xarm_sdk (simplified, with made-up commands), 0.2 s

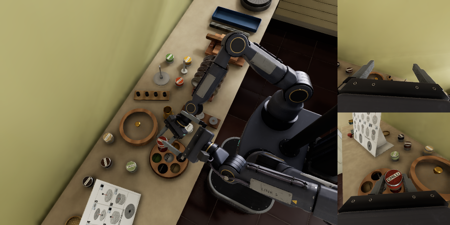R 508 226 122, 37 73 -58, 89 -46 0, 49. L 417 252 437, 98 -20 -8, -15 -90 41, 110. Base. Camera 270 485 1138, 25 -36 -90, -89 -46 -6
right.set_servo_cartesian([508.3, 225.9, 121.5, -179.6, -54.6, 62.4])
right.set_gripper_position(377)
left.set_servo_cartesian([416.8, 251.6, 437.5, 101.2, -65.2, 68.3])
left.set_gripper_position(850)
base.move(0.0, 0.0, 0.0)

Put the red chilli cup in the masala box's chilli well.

right.set_servo_cartesian([507.8, 226.0, 92.4, -179.5, -54.5, 62.7])
right.set_gripper_position(316)
left.set_servo_cartesian([417.1, 251.7, 437.7, 101.1, -65.2, 68.4])
base.move(0.0, 0.1, 0.0)
